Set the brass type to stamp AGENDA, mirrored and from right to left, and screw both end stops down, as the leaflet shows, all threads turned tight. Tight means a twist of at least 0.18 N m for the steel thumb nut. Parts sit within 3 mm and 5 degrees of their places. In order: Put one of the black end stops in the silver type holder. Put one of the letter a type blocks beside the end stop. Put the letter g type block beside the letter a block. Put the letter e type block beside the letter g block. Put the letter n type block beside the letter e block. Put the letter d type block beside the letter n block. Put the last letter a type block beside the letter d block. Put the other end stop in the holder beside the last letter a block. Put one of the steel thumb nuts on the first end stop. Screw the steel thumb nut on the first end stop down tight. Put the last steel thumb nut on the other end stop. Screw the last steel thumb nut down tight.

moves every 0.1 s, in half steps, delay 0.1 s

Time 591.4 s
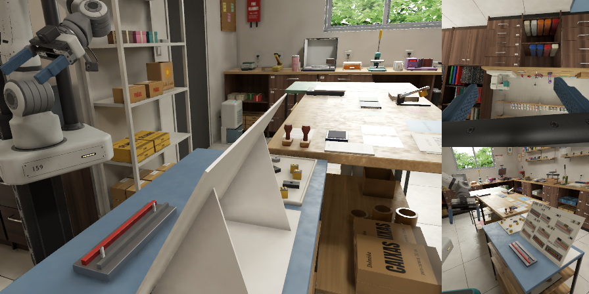C518 R396513416452551429586513451110e355436496

hold
B503500505
B511500518
B520501538
R506502499 B529501557
B536502574
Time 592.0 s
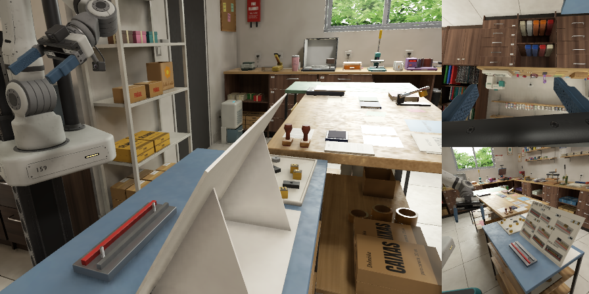C518 R405513414455551426588513455110e359436493

R503500501 B541503585
B541503590
B537503588
B531505578
B522506560
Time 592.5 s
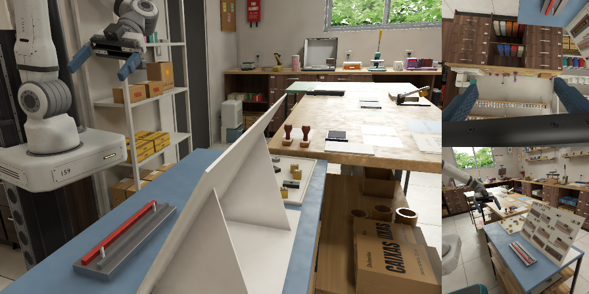C518 R435513416470551419595513473110e376436484

B510507534
hold
R495498499
hold
hold
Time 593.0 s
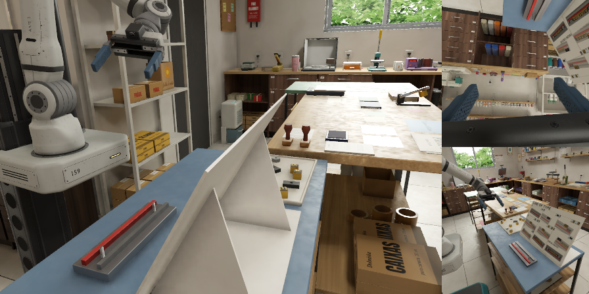C518 R447513421479551416598513483110e382436482

hold
R498500501
hold
hold
R511504507500498500460 B500500500
R526512517502496499460
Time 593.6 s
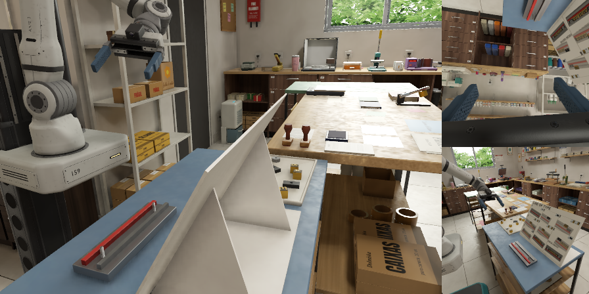C518 R447513421479551416598513483110e382436482

R553524531503490498460
R570532545505486497460
R589540557507482496460
R605546564509480495460
R610548568509478495460
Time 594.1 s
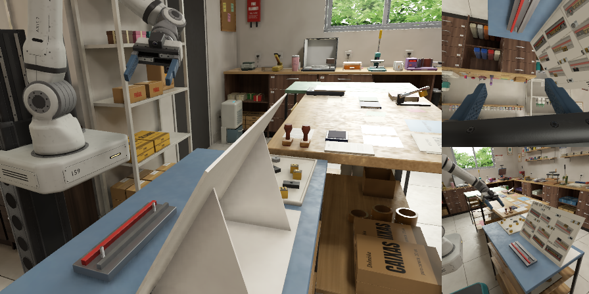C518 R462520430488554417599512493080e393437482

R608548569509478495465
R608548569509478495500
R610548568510478494500
R610548568510478494500
R608548569509478495500
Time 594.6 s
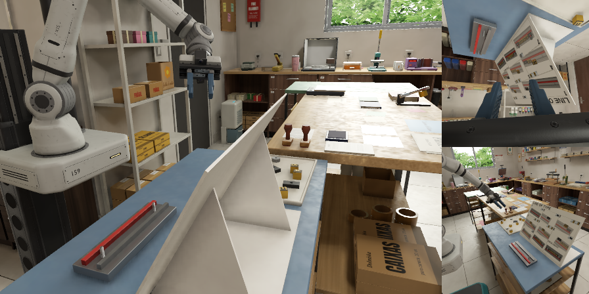C518 R491533448506560420599507513035e413444487

R609548571509478495500
R608548569510478497500
R597544562510480497500
R583536554509482495500
R559524537505488497500
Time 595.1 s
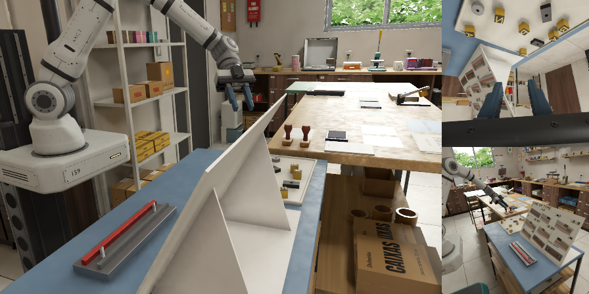C518 R519545466522566428595503531036e431455494

R537514523503492498500
R518506510
hold
hold
hold
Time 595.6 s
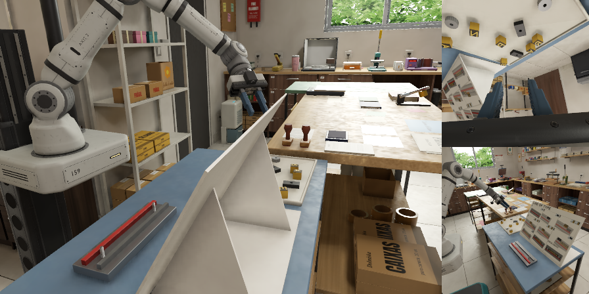C518 R528549471528567431593500537036e437459496

hold
R502506496503500505500
R506516490509502511500
R509530481518504522500
R513544474525504531500
R519558470537500536500
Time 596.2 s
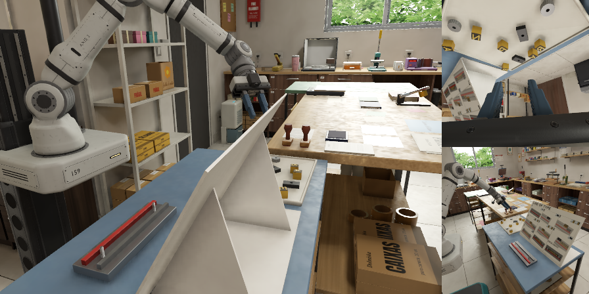C518 R529552469521574436593506536036e440461494

R523568468547496537500
R525572467555492530500
R525572471558488519500
R520566479553486508500
R515556486547486500500
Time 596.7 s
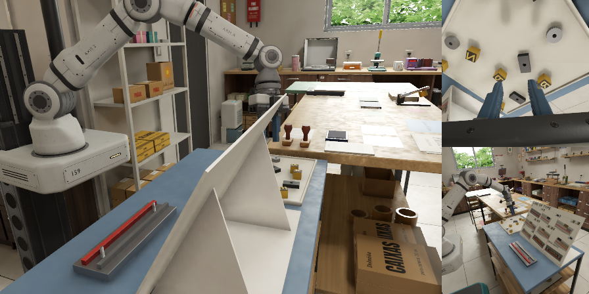C518 R535570461498596474588514546036e453474480

R510540494533490497500
R506526499520494495500
hold
hold
R498500501
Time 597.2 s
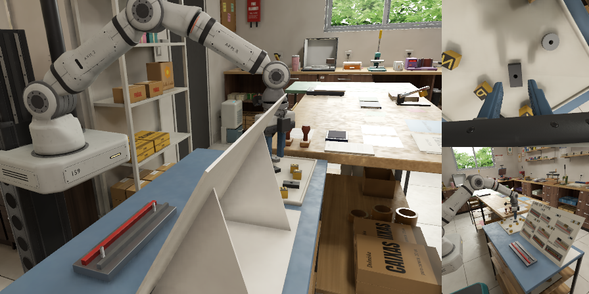C518 R538579460500600500584500555036e456480472

hold
hold
hold
R498508504
R497520506501500502500
R498532504
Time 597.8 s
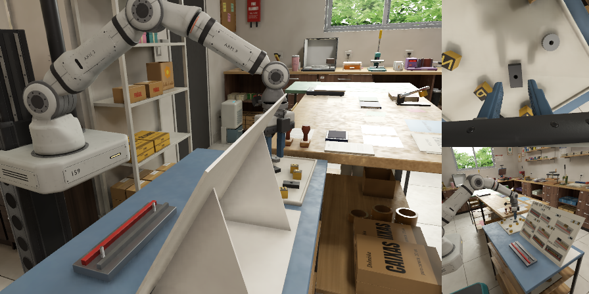C518 R538580460500600500584500555036e456480472

R500538500
R500530500
R500514500
R498504501
hold
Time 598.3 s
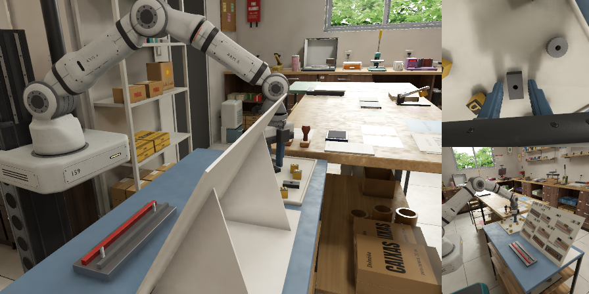C518 R538587461499600500584500555036e458483472

hold
R500498500500500500464
R500500500
hold
hold
R500500500
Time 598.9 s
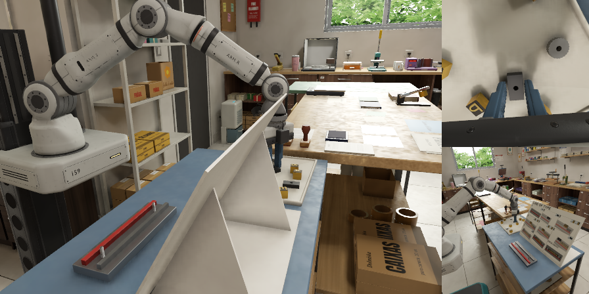C518 R538588461500600500584500555022e458484472

hold
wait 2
R500488500
R499470498
R491442493499504498500
R479424484500508500500
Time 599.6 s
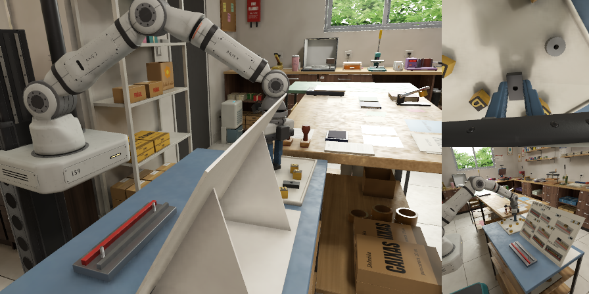C518 R537584460500600500584500554021e458482472

R451422464500512500500
R425436444500516500500
R409454428500522500500
R405472421501524502500
R405486417501526502500
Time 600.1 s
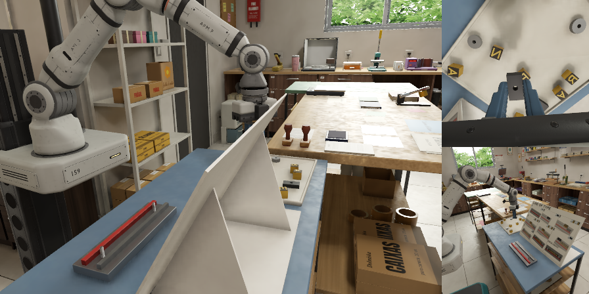C518 R520568447501600500591499541021e444466467

R404492412501526502500
R406494411498528501500
R408496410498530501500
R411498408498530501500
R414500405498530501500
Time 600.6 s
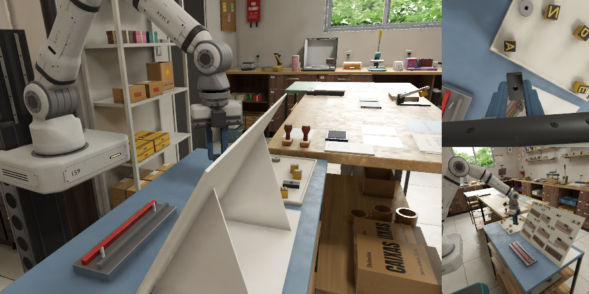C518 R496566424501600500599499517021e428456458

R417500403500530500500
R416500401501530502500
R420500399499528503500
R421502398498528501500
R424506398498526501500
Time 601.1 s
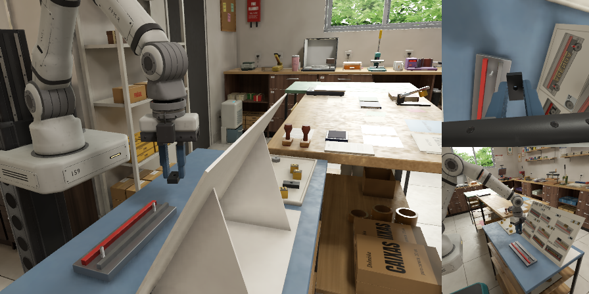C518 R476566401500600501600500492021e418453448

R423508397500526500500
R425512396500524500500
R429516398498520501500
R438526411498516501500
R450532427498512501500
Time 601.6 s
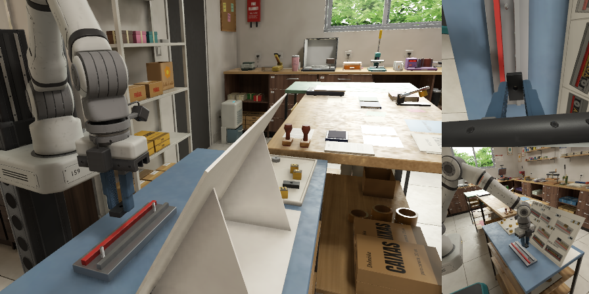C518 R456569374500600501595500470021e411457434

R470532453498508501500
R487526478
R496514493
hold
R500500500
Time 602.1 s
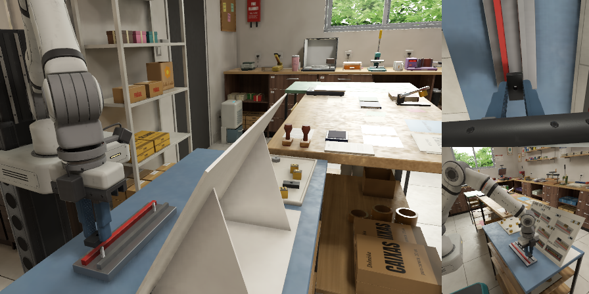C518 R448576363500600500593500464021e409462426

R501500502
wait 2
R501508502
R504518502500498500500
R504518502
R500510500
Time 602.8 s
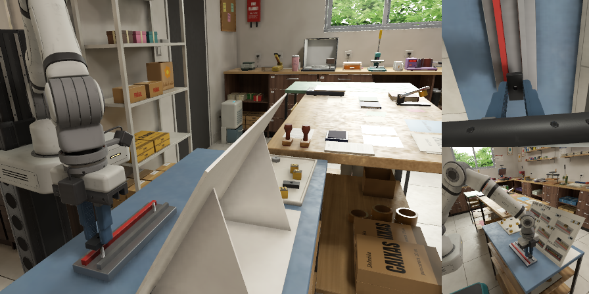C518 R448577363500600500593500464021e410463425

R498506501
R498506501
R500508500
R500506500
hold
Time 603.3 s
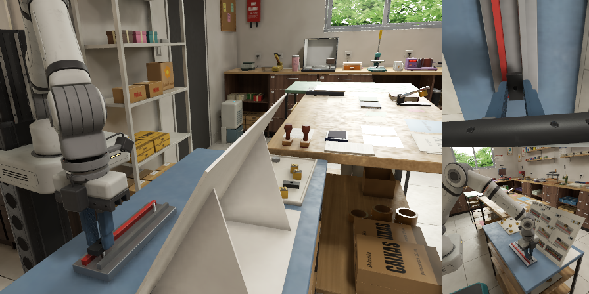C518 R449580363500600500594500465021e411464424

R500500500
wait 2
R500508500
R500516500
R500516500
R500510500500500500513
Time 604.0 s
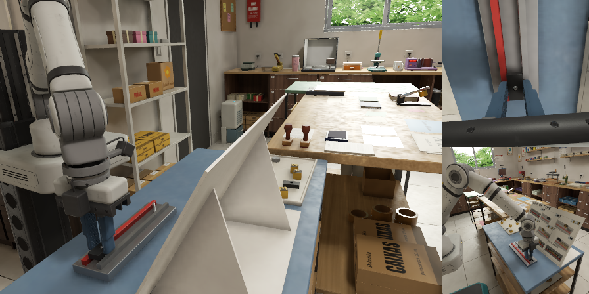C518 R449583363500600500594500465021e411465423

hold
hold
hold
hold
hold
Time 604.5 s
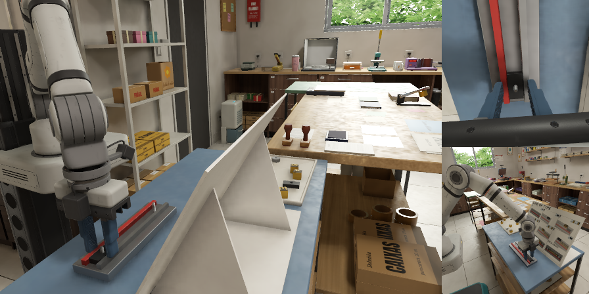C518 R449584363500600500594500465034e412466423

R500490500
R502476503
R515458526500496500500
R530452552500492500500
R549458580500488500500
R562472601500486500500
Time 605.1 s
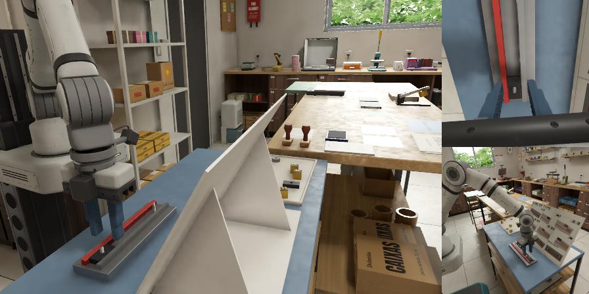C518 R451578367500600500594500466034e411461428

R567484609500482500500
R566490612502480499500
R566494612502478499500
R569496613502478499500
R569500613500478500500
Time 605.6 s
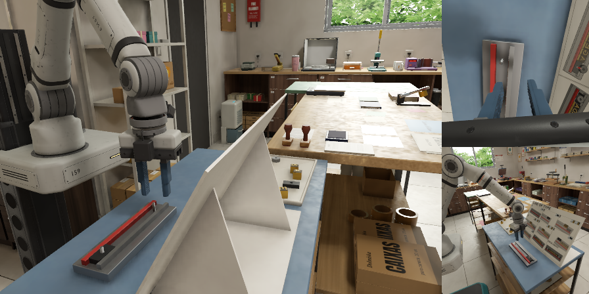C518 R469572397500600500599500484034e417454444

R566504612500478500500
R566508612502480499500
R567514609502482499500
R561520599502486499500
R550524582502490499500
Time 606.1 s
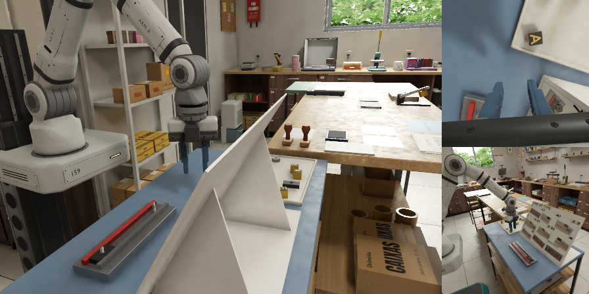C518 R487574426500600499600500502034e425454457

R531524553502494499500
R516522528
R506514510
hold
R500500500
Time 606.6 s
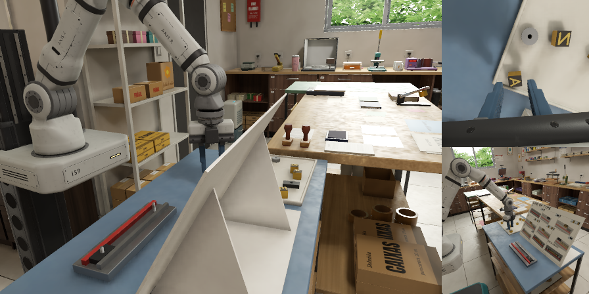C518 R494579439500600500600500508034e432457462

hold
R500502500
R498510501500498500500
R497518502
R497524502
R498526501
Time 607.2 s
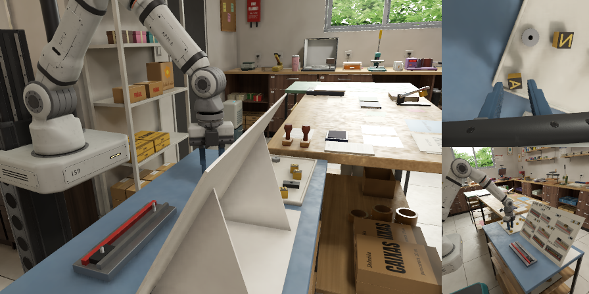C518 R494581439500600500600500508034e433458462

R500520500
R500512500
hold
hold
R500500500500500500466
